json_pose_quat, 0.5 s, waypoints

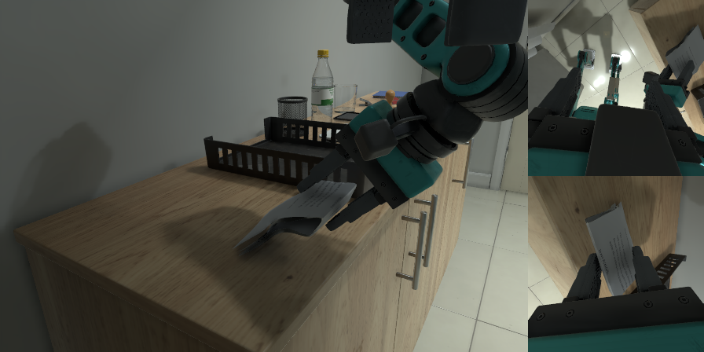R 379 -273 804, 51 -50 -70, 49 -49 72, 45. L 403 -76 993, 0 0 -100, 0 -100 0, 94. Camera 521 124 987, -17 -93 -34, -98 19 -3
{"right": {"position": [0.379, -0.273, 0.804], "rotation": [0.359, 0.851, 0.353, 0.151], "gripper": 0.045}, "left": {"position": [0.403, -0.076, 0.993], "rotation": [0.000, 1.000, 0.000, 0.000], "gripper": 0.094}}

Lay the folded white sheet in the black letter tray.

{"right": {"position": [0.378, -0.272, 0.804], "rotation": [0.360, 0.850, 0.355, 0.147], "gripper": 0.018}}
